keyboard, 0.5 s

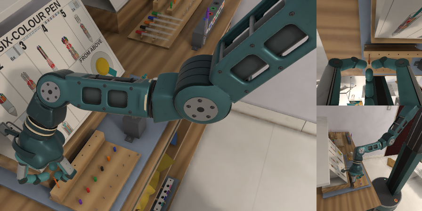R -237 642 391, 0 100 1, 81 0 59, 13, tips 0 -15 136, 13 7 137, -13 7 137. Base. Camera 760, 0 73 69, 100 0 0

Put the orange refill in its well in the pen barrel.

> f11
